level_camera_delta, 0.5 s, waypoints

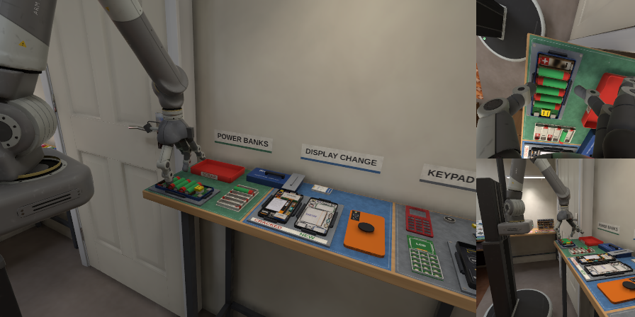R -187 347 802, 2 100 3, 34 -3 94, 73, tips 0 -50 176, 30 122 159, 0 47 177, -30 121 160. Base. Camera 406, 1 35 94, 100 -2 0

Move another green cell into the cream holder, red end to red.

R480521503500518501501t500500500i500503497m500500500r500502498 B500500500
